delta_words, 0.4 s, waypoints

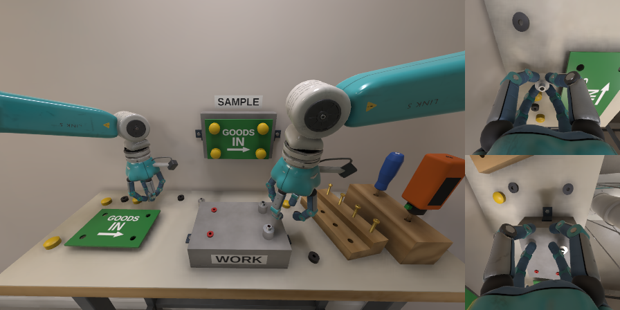R 117 245 255, 1 99 13, -75 9 -65, 34, tips 0 -23 123, 23 0 123, 0 24 123, -24 0 123. L -250 311 375, 0 100 0, 70 0 -72, 16, tips 0 15 122, 15 0 122, 0 -15 121, -14 0 122. Base. Head 0 25. Camera 348, 0 42 91, 100 0 0

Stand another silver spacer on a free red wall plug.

R right 52 down 39 near 39 tipnear 6 cw 5 open 1t500500500i500500500m500500500r500500500 L right 49 up 43 near 21 tipaway 0 close 14t500495498i491500496m500508496r510500495 B500500500 E500500
